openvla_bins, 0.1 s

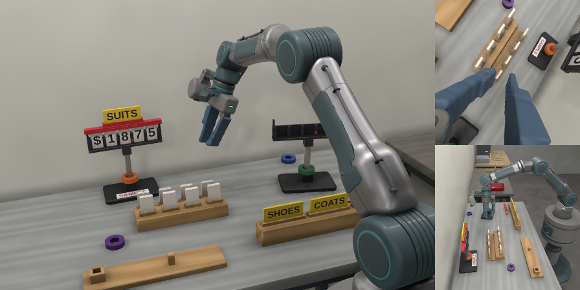R -34 -17 1392, -31 91 29, -54 -42 73, 24. Base. Camera 747, -4 -91 -40

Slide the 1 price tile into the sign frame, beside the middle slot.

121 133 129 117 136 132 68 128 128 128
